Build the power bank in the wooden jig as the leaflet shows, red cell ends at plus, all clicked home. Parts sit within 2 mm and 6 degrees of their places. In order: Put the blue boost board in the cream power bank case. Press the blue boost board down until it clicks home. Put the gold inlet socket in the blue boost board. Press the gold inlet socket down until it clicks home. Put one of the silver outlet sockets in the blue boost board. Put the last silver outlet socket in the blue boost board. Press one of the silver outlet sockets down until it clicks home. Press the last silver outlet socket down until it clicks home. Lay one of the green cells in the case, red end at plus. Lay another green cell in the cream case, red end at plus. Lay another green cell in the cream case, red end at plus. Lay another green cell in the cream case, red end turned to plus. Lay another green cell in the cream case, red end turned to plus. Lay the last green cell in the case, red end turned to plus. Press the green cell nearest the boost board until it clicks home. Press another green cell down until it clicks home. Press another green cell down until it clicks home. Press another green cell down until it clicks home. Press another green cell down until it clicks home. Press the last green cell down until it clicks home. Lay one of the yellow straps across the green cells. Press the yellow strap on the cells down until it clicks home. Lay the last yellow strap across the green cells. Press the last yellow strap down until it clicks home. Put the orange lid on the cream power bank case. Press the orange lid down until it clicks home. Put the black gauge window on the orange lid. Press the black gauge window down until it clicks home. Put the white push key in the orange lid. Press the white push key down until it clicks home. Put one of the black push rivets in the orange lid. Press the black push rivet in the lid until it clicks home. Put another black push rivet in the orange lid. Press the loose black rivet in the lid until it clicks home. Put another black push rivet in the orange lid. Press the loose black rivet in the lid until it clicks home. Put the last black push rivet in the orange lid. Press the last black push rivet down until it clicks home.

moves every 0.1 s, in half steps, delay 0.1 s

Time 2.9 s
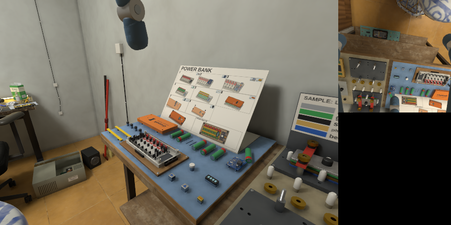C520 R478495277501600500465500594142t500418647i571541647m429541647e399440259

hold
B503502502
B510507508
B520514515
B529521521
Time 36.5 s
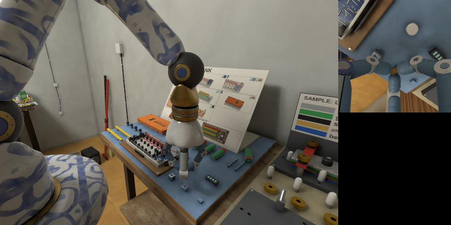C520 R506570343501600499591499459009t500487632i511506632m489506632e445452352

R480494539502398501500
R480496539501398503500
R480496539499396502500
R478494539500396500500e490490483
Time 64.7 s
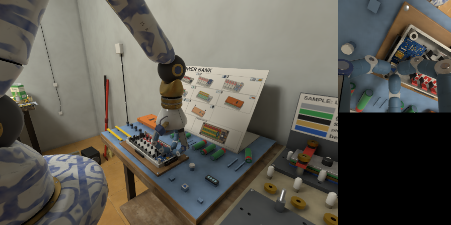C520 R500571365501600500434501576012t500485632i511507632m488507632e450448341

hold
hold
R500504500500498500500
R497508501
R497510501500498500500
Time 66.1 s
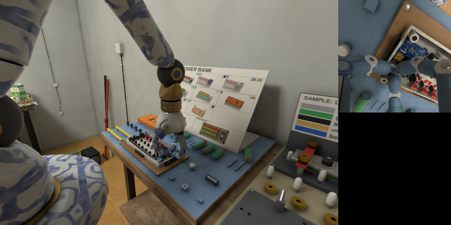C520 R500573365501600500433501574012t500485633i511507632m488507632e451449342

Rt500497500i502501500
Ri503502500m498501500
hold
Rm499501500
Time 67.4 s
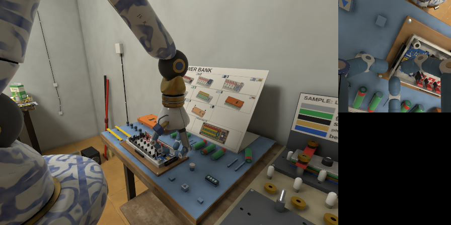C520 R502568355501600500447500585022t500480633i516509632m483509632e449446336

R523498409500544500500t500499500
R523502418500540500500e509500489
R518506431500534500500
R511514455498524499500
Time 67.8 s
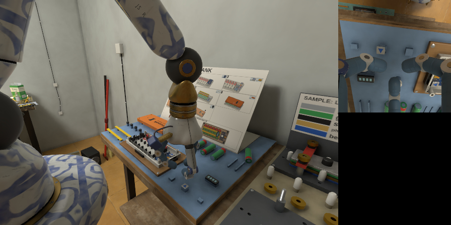C520 R507568337501600501474499597024t500479633i517510632m483510632e451446332

R507518475498514499500
R502514490
hold
hold
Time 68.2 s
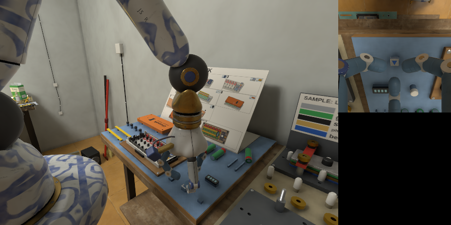C520 R508571334501600500480500598024t500479633i517510632m482510632e454447332

hold
R502510501
R500520500
R500522500
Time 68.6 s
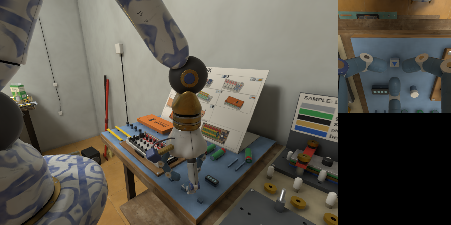C520 R508573334501600500480500598024t500479633i517510632m482510632e455448333

R500518500
R500510500
hold
hold
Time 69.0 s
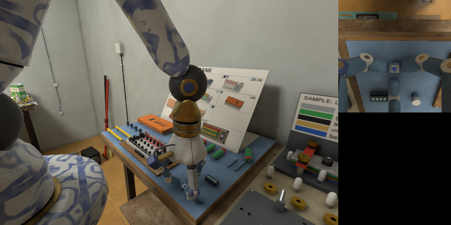C520 R508576334501600500480500598024t500479633i517510632m482510632e457449334

Rt500503500i498499500m502499500
Rt500505500i496498500m504498500
Rt500505500
Rt500504500i496498500m504498500
Rt500504500i496498500m504498500
Rt500500499i499499499m502499499
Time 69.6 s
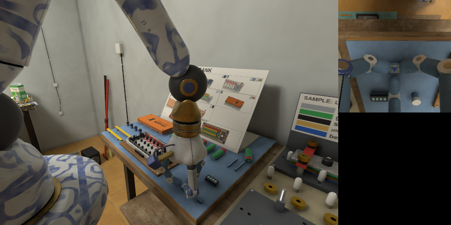C520 R508576334501600500480500598014t500485633i513508632m487508632e457449334

Rt500502498i497498498m503498498
Rt500500499i499499499m501499499
Rt500502500i497498499m503498499
hold
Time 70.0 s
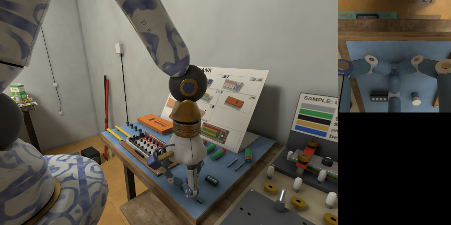C520 R508576334501600500480500598012t500486632i512507632m488507632e457449334

Rt500502499
hold
Rm503499498
hold
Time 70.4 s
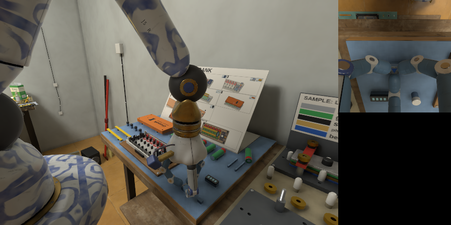C520 R508575334501600500480500598012t500486633i512507632m488507633e457449334

hold
R500496500
R500488500
R499470502500502500500
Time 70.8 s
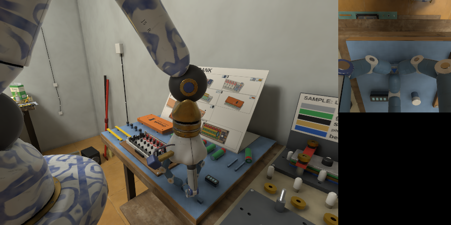C520 R508575334501600500480500598012t500486632i512507632m488507633e456448334

R496456505500508500500
R490458517500532500500
R482470531500558500500
R476484544500576500500
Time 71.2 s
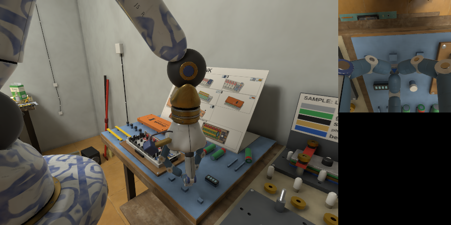C520 R507568335501600500491500600012t500486632i512507632m488507633e451446332

R473494547500586500500
R473500547500590500500
R473502547500590500500e475502531
R472500549500588500500e474504534
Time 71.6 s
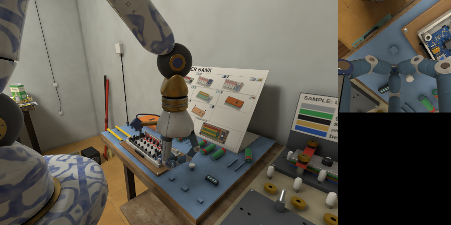C520 R500566346502600499557500582012t500486632i512507633m488507633e443445337

R472500549500586500500e474504530
R476504544503580499500e479506528
R480510535503570499500
R486520522500546500500
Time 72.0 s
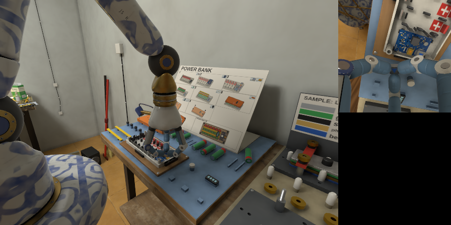C520 R495566356501600499594499535012t500486632i512507633m488507633e438446344

R493526510500522500500
R498520504
hold
hold
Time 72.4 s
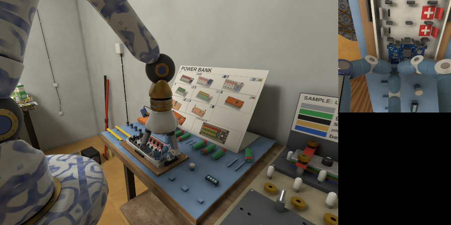C520 R493571359501600499598499520012t500486632i512507633m488507633e439448348

hold
R500502500
R500506500500502500500
R500510500
R499510502502502501500
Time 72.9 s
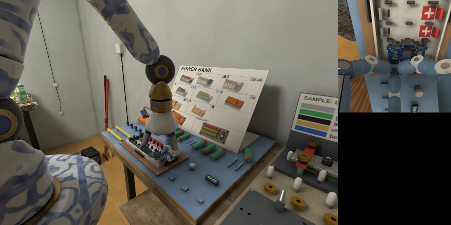C520 R493572359501600499598499519012t500486632i512507633m488507633e440448348

R499510502502502501500
hold
R500500500
hold
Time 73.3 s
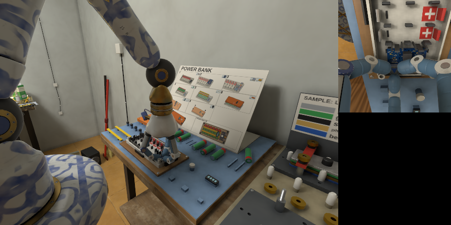C520 R493573359501600500598499518012t500486632i512506633m488507632e441449349

hold
Ri496499498
hold
hold
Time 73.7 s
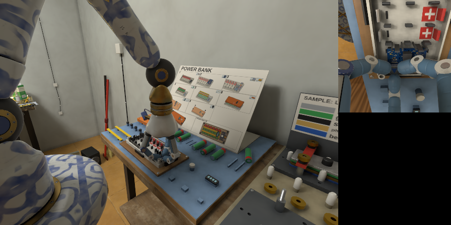C520 R493573359501600500598499518012t500486632i512507633m488507632e441449349

hold
Rt500501500i498499499m501499500
Rt500499500i501500500m499500500
Ri501501500m499501500
Rt500498500i502501500m498501500
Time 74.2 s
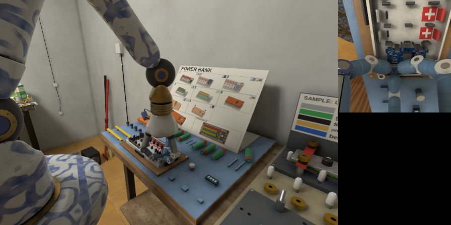C520 R493573359501600500598499518012t500485633i512506633m488507632e441449349

Rt500498500i502502500m498502500
Rt500498500i502501500m498501500
Rm498501500
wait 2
R500498500
R500488500
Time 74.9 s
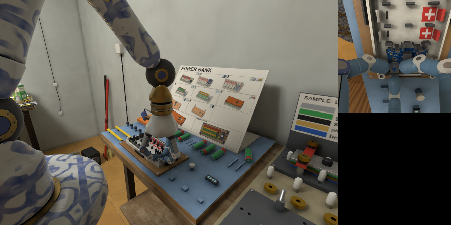C520 R493573359501600500598499518018t500483632i514508632m485508632e441449349

R500478500t500497500i503502500m498501500
R505472502501500498500t500492500i508505500m493504501
R515474507500500496500t500498500i502502500m498502501
R531482514501500492500t500494500i505503500m494504500
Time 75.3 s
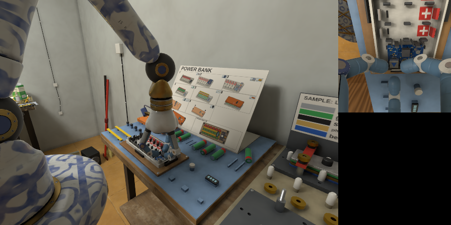C520 R494568359502600500598498518026t500478633i518510632m482510632e438447346

R546490520503500488500t500491501i508505500m492505500
R551494523502500486500t500487504i513507506m487507506
R550496520502500486500t500486510i516509513m484509513
R543498517503500488500t500486512i514508513m486508513
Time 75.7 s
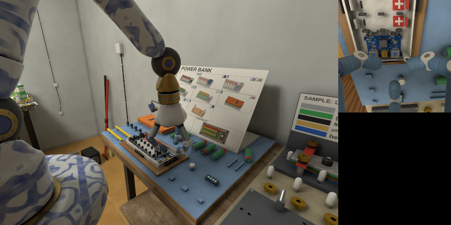C520 R504566364511599501598489518048t500468635i528516635m473516636e440449349

R536500514503500488500
R524502511501500492500
R516504509
R507510503501500498500
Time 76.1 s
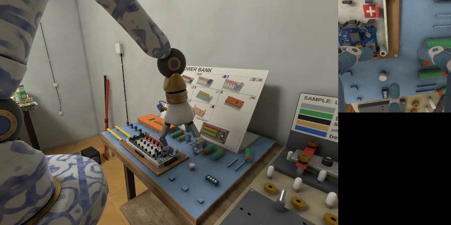C520 R510566366517599503597483518073t500457646i539522646m461523646e441450351

R503516499501500498500t500498500
R499518497
R500522500
Rt500496502
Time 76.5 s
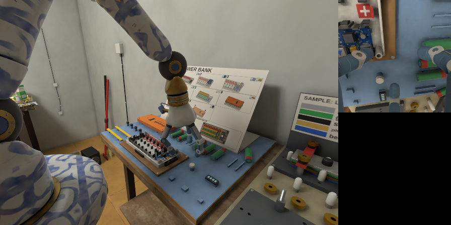C520 R511568367517598503597483518072t500458645i539523646m461523646e443451352

Rt500494503
R503516499t500493503
Rt500492503
R503514499t500491503
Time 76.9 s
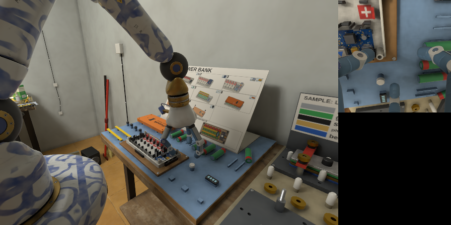C520 R511569367515599503597484518071t500459645i539523646m461523646e444451352

R503502499t500490503
R501488498t500490503
R495484496t500490502
R490486493t500497500
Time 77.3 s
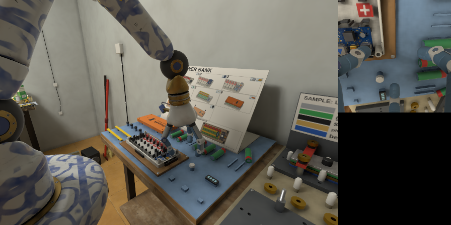C520 R511567366517599503597483518078t500450648i539523646m461523646e442450350

R486492487t500504499
R481496483
R480500482t500505499
R482502486
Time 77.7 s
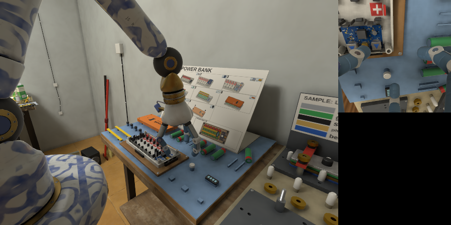C520 R508566364518598503597482518076t500453647i539523646m461523646e440448348

R486502487
R490502489
R492504492
R495506496
